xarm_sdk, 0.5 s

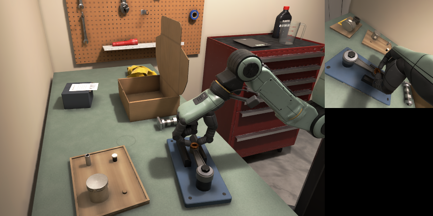R 547 -19 71, 0 0 -100, 99 -12 0, 7, tips 23 37 129, 24 72 131, 8 54 78, -14 51 70. Base. Camera 778 496 490, -23 -85 -47, -97 25 1
arm.set_servo_cartesian([547.3, -19.2, 71.2, 180.0, 0.0, 83.2])
arm.set_gripper_position(52)
arm.move_thumb(22.7, 36.7, 128.5)
arm.move_index(23.9, 72.2, 130.8)
arm.move_middle(7.8, 53.6, 78.1)
arm.move_ring(-14.1, 51.2, 69.6)
base.move(0.0, 0.0, 0.0)

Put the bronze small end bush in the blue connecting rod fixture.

arm.set_servo_cartesian([547.2, -19.2, 66.3, 180.0, 0.0, 83.2])
arm.set_gripper_position(0)
arm.move_thumb(23.2, 40.2, 127.0)
arm.move_index(24.9, 68.0, 128.7)
arm.move_middle(7.9, 53.7, 78.1)
base.move(-0.2, 0.0, 0.0)
